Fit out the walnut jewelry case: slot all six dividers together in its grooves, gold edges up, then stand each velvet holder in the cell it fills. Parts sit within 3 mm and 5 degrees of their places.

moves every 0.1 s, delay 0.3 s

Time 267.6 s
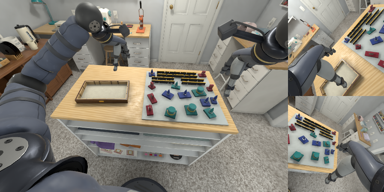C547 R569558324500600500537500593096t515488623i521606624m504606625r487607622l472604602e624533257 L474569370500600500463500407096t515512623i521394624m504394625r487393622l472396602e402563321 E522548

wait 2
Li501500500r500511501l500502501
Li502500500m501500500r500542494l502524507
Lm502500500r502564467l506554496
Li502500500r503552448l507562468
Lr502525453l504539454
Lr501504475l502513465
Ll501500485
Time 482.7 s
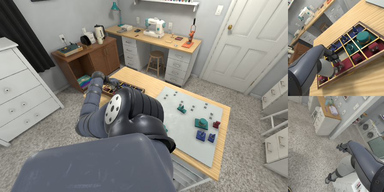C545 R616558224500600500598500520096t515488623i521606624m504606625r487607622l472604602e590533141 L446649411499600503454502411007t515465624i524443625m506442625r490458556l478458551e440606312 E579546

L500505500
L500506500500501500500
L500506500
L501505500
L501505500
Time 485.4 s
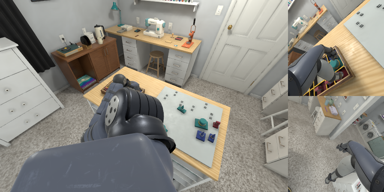C545 R616559224500600500598500519096t515488623i521606624m504606625r487607622l472604602e590533141 L486643394499600502446501416048t515485625i523422626m506422626r490460564l479461558e448616302 E579546

L555500476499504500500
L555500476499504499500
L555499476500504499500
L555499475500504500500e532512503
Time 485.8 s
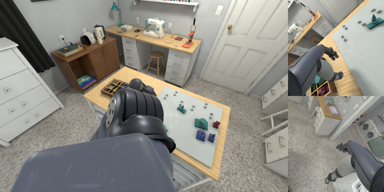C545 R616559224500600500598500519096t515488623i521606624m504606625r487607622l472604602e590533141 L511644384500600502441501419048t515485625i523422626m506422626r490460566l479461559e456621301 E579546

L556500475499504500500e535512504
L556500476499505500500e535510504
L555500476500505500500e529505511
L555500476500504500500e526501516
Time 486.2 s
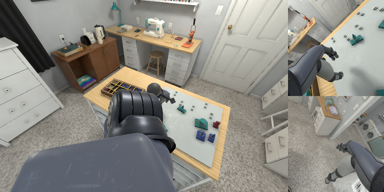C545 R616559224500600500598500519096t515488623i521606624m504606625r487607622l472604602e590533141 L536643373500600502437501423048t515485625i523422626m506422626r490460566l479461559e468626302 E579546

L555500476499503499500e532502512
L555500476499503499500e539503504
L555500475500504500500
L552503476500503500500
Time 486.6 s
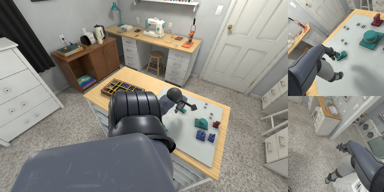C545 R616558224500600500598500519096t515488623i521606624m504606625r487607622l472604602e590533141 L560643362499600501432500427048t515485625i523422626m506422626r490460566l479461559e481629307 E579546

L546507479500503499500e531498501
L533510485e516497508
L518512492e506498506
L507508497
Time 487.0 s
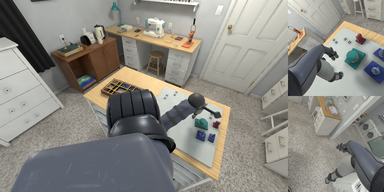C545 R616559224500600500598500519096t515488623i521606624m504606625r487607622l472604602e590533141 L584644352499600501428500430048t515485625i523422626m506422626r490460566l479461559e499629308 E579546

hold
hold
hold
L500506500499501501500
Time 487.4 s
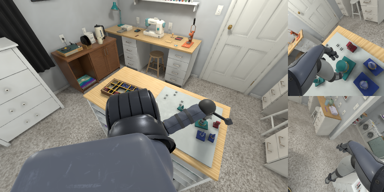C545 R616558224500600500598500520096t515488623i521606624m504606625r487607622l472604602e590533141 L594648348500600501427501432048t515485625i523422626m506422626r490460566l479461559e504629309 E579546

L500512500
L500514500
L500512499
L500506499
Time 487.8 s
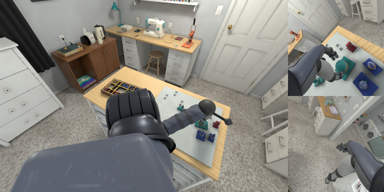C545 R616558224500600500598500520096t515488623i521606624m504606625r487607622l472604602e590533142 L594649348500600500427500432048t515485625i523422626m506422626r490460566l479461559e504629309 E579546

L500501500
hold
hold
hold
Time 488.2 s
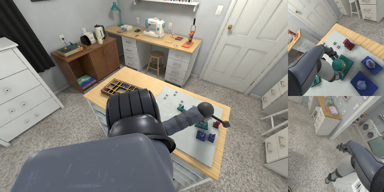C545 R616558224500600500598500519096t515488623i521606624m504606625r487607622l472604602e590533141 L594654347499600500426499432048t515485625i523422626m506422626r490460566l479461559e503629308 E579546

Lt500495500i500505500m500505500
Lm500506500
Lt500495500i500506500m500506500
Lt500495500i500506500m500506500
Lt500500499i500506500m500506500
Lt500498499i500502499m500502499
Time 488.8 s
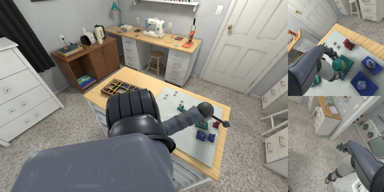C545 R616558224500600500598500519096t515488623i521606624m504606625r487607622l472604602e590533141 L594654348500600500427499432041t515482625i523425626m506426626r490460566l479461559e503629308 E579546

Lt501493499i500502499m500502498r500500499
Lt501486498i500503499m500503498r500500497l501500497
Lt501486498i499504499m500505498
Li499506499r500500497
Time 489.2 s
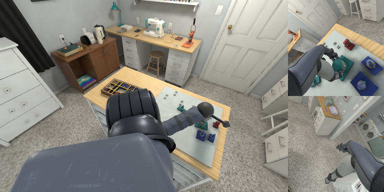C545 R616558224500600500598500519096t515488623i521606624m504606625r487607622l472604602e590533141 L594654348500600500427499432037t515483624i524430626m506430626r490460566l479461559e503629308 E579546

Lm500506498r500500497l501499497
hold
Lr500500497
L500498500r500499497l500500498
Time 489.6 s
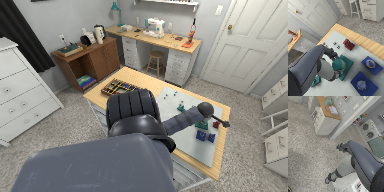C545 R616558224500600500598500520096t515488623i521606624m504606625r487607622l472604602e590533141 L594654348500600500427499432036t515479624i524429625m506429625r490460563l479461557e503629308 E579546

L498491501
L495482503
L483475509r500499498l500499498
L470472517500501500500
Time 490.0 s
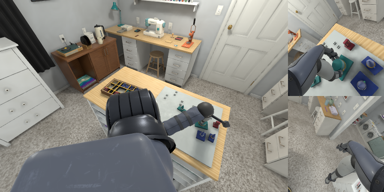C545 R616558224500600500598500520096t515488623i521606624m504606625r487607622l472604602e590533141 L594654348499600500427499432035t515480624i524429625m507429625r490460559l479460554e503629308 E579546

L458475522
L451480526500502500500r499499499l500499499
L449485528
L449489528500501501500
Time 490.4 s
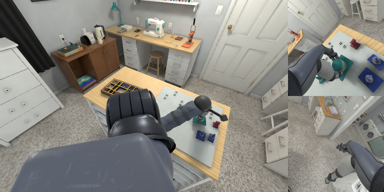C545 R616559224500600500598500520096t515488623i521606624m504606625r487607622l472604602e590533142 L587644352500600500426500433035t515480624i524429625m507429625r490459557l479460552e499628312 E579546

L449493528500502501500
L448495529
L447498529500502500500
L447499529
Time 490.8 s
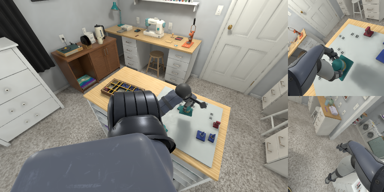C545 R616558224500600500598500520096t515488623i521606624m504606625r487607622l472604602e590533141 L565637363500600500425500434035t515480624i524429625m507429625r490458556l478459551e483625317 E579546

L447500528500501500500
L448500528500502501500
L448501528500502501500
L448500529500502500500
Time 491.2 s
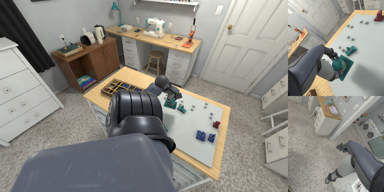C545 R616558224500600500598500520096t515488623i521606624m504606625r487607622l472604602e590533141 L542635376500600500423500436035t515480624i524429625m507429625r490458556l478459551e466621317 E579546

L447500529e482489500
L447500529500501501500e485489502
L448501528500502501500
L448500528
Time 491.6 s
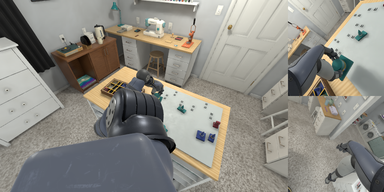C545 R616558224500600500598500520096t515488623i521606624m504606625r487607622l472604602e590533141 L519635388500600500421500439035t515480624i524429625m507429625r490458556l478459551e454615316 E579546

L448500528500502500500
L447500528
L447500529501501501500
L448500529501502501500
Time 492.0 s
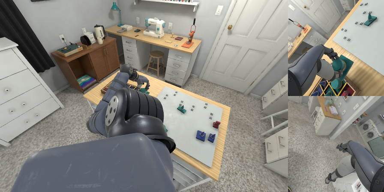C545 R616558224500600500598500520096t515488623i521606624m504606625r487607622l472604602e590533141 L496636400500600500420499441035t515480624i524429625m507429625r490458556l478459551e448610318 E579546

L449500528
L450502527500501500500
L458510522
L469519517500501501500
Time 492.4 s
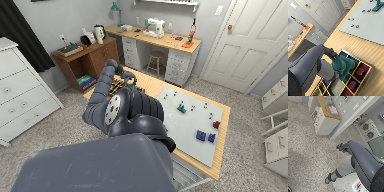C545 R616558224500600500598500520096t515488623i521606624m504606625r487607622l472604602e590533141 L473636413500600500418500443035t515480624i524429625m507429625r490458556l478459551e444602325 E579546

L483523509
L494521503
L499513499
hold
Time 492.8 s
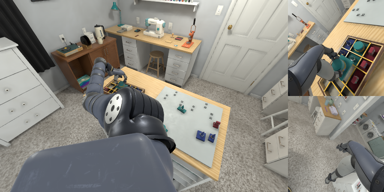C545 R616558224500600500598500520096t515488623i521606624m504606625r487607622l472604602e590533141 L454640422500600499417500444035t515480624i524429625m507429625r490458556l478459551e445594335 E579546

hold
hold
L500503501499500500500
L500505501497500501500
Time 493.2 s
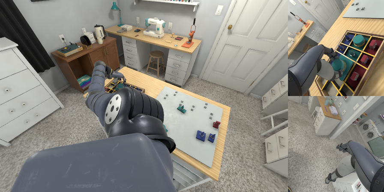C545 R616559224500600500598500519096t515488623i521606624m504606625r487607622l472604602e590533141 L453646423500600500417499445035t515480624i524429625m507429625r490458556l478459551e446594336 E579546

L500504501
L500504501
L500504500t500488498m500505499r500499500
L500504499
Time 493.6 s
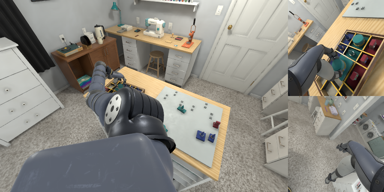C545 R616558224500600500598500520096t515488623i521606624m504606625r487607622l472604602e590533141 L453647423499600498417498445035t515480624i524429625m507429625r490458556l478459551e447593338 E579546

hold
hold
hold
hold
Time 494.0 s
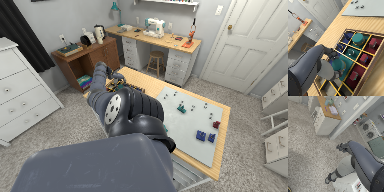C545 R616558224500600500598500520096t515488623i521606624m504606625r487607622l472604602e590533141 L453649424499600497417497445035t515479624i524429625m507429625r490457556l478459551e448593338 E579546

L500500500
L500502500500500499500
L501504500
L500505500
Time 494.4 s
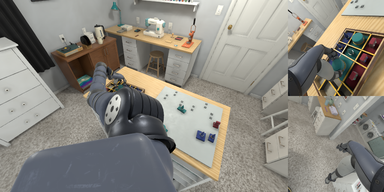C545 R616558224500600500598500520096t515488623i521606624m504606625r487607622l472604602e590533141 L453649423499600497417497445036t515479624i524429625m507429625r490457556l478459551e448593338 E579546

L500506500
L500506500
L500505500
L500505500
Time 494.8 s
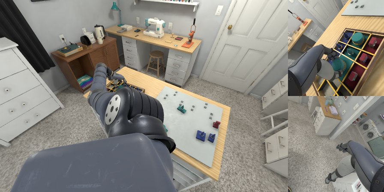C545 R616558224500600500598500520096t515488623i521606624m504606625r487607622l472604602e590533141 L453651423500600497417498445036t515479624i524429625m507429625r490457556l478459551e449594339 E579546

L500505500
L500504500
L500503500
hold
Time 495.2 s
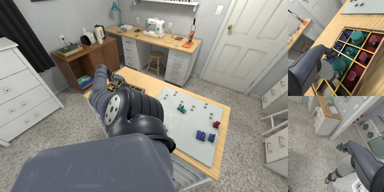C545 R616558224500600500598500520096t515488623i521606624m504606625r487607622l472604602e590533141 L453653424499600497417498445036t515479624i524429625m507429625r490457556l478459551e450594339 E579546

hold
hold
Lt500494499i500503499m500503499
L500501500t500499500i500499500m500500501
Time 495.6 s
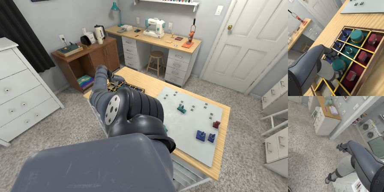C545 R616559224500600500598500520096t515488623i521606624m504606625r487607622l472604602e590533142 L453654424500600497417498445035t515480624i524429625m507429625r490457556l478459551e450594340 E579546

L500500500t500501500i500498500m500498500
L500498500t500502500i500497500m500497500
L499490500t500504500i500496500m500496499
L501481499t500505500i500495500m500494500r500501502l500501501
L512476492501503500500t500503500r500500504l501502505
L524475484500507500500r500501504l500501504
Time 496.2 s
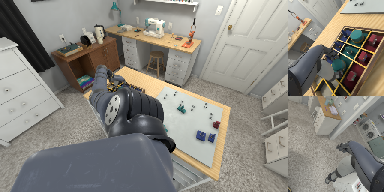C545 R616558224500600500598500519096t515488623i521606624m504606625r487607622l472604602e590533141 L453653423499600497417498445040t515482624i524426625m507427625r490457556l478459551e450594339 E579546

L537479476500510499500r500503504l500501503
L546486471500512499500r500502504l500500502
L550493468500514500500r500501505
L551497468500515500500l501500502
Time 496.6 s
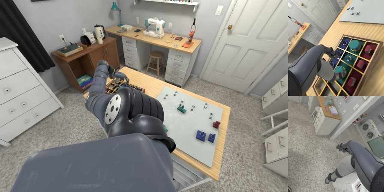C545 R616558224500600500598500519096t515488623i521606624m504606625r487607622l472604602e590533141 L460643419499600498413498450048t514485624i524422625m507421625r490458560l478460555e446596335 E579546

L551499467499516499500r500500502
L551500467499516499500r500500501l500500502
L551500468500517499500l500500502
L550500468500517499500
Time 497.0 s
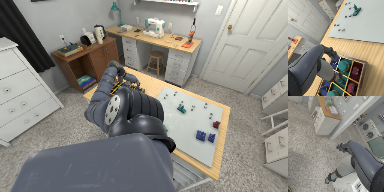C545 R616558224500600500598500519096t515488623i521606624m504606625r487607622l472604602e590533141 L482640405498600499405498470049t514485624i524422625m507421625r490460565l478461557e446603326 E579546

L550500467500518499500
L550500467500518499500l501500501
L550500467499518499500
L550500467499518499500
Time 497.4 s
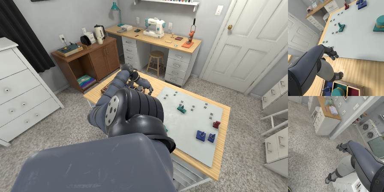C545 R616558224500600500598500519096t515488623i521606624m504606625r487607622l472604602e590533141 L504640391498600499400498495049t514485624i524422625m507421625r490460566l478461559e449607324 E579546

L550500467500518499500
L550499467500518499500
L549500467500518499500
L549500467500517499500
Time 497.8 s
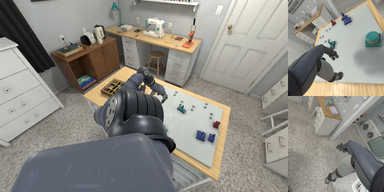C545 R616558224500600500598500519096t515488623i521606624m504606625r487607622l472604602e590533141 L526640377499600499403499522049t514485624i524422625m507421625r490460566l479461560e454609326 E579546

L549500466500517499500
L549499466500517499500e536503515
L549499466499517499500
L549500466499517499500
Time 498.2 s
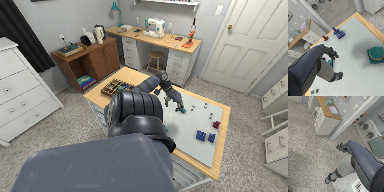C545 R616558224500600500598500519096t515488623i521606624m504606625r487607622l472604602e590533141 L548640362499600500412499547049t514485624i524422625m507421625r490460566l479461560e464610333 E579546

L549500466500516499500
L549500466500515499500
L549500466500515499500e553503499
L548500466500515499500e554503493
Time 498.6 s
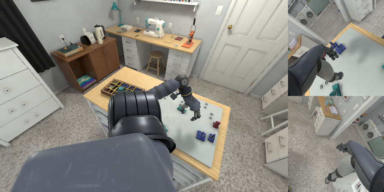C545 R616559224500600500598500519096t515488623i521606624m504606625r487607622l472604602e590533141 L569641347499600500427500569049t514485624i524422625m507421625r490460566l479461560e480611340 E579546

L545503467500513499500e550502490
L540507471499511499500
L528510479499507500500
L516511488500504499500
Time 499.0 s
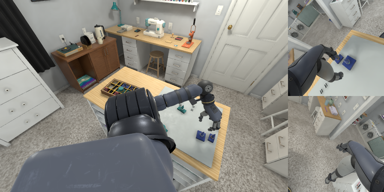C545 R616559224500600500598500519096t515488623i521606624m504606625r487607622l472604602e590533141 L590641333500600500445499583049t514485624i524422625m507421625r490460566l479461560e503612340 E579546

L506508495
L501503499
L500500500500500500500
hold
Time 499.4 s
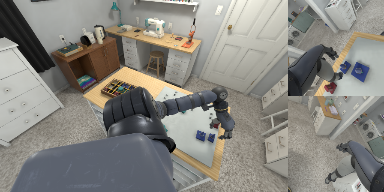C545 R616559224500600500598500520096t515488623i521606624m504606625r487607622l472604602e590533141 L601645325500600500453500588049t514485624i524422625m507421625r490460566l479461560e517612336 E579546

hold
L500505500t501495500i500504500m500505500
L500511499t501488500i500512500m500512500
L500516499t500488500i500512500m500512500
